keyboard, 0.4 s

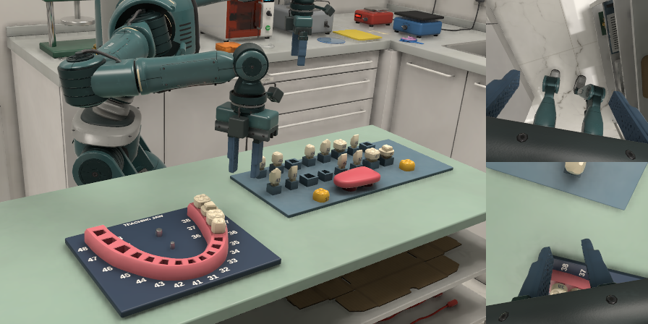R 26 471 1076, 0 100 -1, 89 0 -45, 36. L 180 401 1740, 0 100 0, 7 0 -100, 110. Base. Camera 560, 2 39 92, 100 -5 0

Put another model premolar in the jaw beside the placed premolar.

R> d23 f3 w86 e17
